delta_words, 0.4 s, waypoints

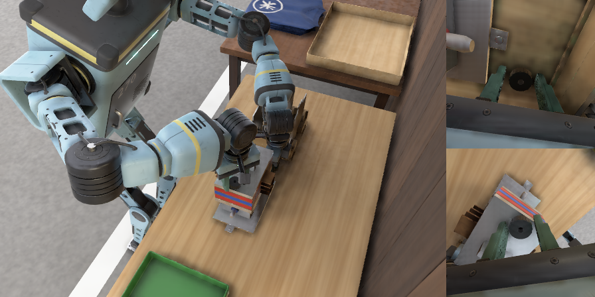R 14 818 570, -1 100 0, -90 -1 -43, 41. L 145 992 755, 0 100 -1, 41 0 91, 46. Base. Camera 1005, -2 77 64, 100 2 0

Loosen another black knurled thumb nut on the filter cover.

R up 1 tipnear 1 cw 51 L right 0 tipaway 0 B500500500
